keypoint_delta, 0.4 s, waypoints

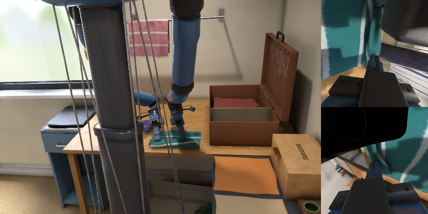R 67 713 1288, 17 77 -61, 13 60 79, 2. L -70 717 1296, 7 66 -75, -11 -74 -67, 4. Base. Camera 1516, -3 38 92, 100 8 0

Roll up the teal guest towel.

R503504508498498497499503504 L502503512500499498501505505 B500500500
